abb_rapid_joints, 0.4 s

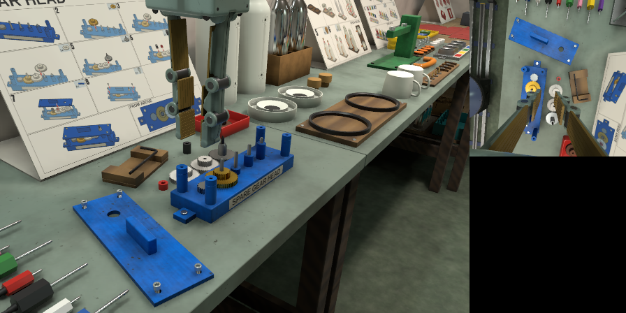R joints -21 61 84 0 36 -70, 863 325 100, -1 0 -100, 100 2 -1, 36. Torso joints 233. Base. Camera 464 774 331, 53 -73 -42, -80 -60 4
MoveAbsJ [-21.2,61.0,83.9,0.2,35.6,-70.0], vmax, fine, tool0;
g_MoveTo 36.3;
Set_torso [232.8];
Set_base [0.0,0.0,0.0];

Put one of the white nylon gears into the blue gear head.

MoveAbsJ [-20.6,64.6,79.2,0.1,36.2,-70.5], vmax, fine, tool0;
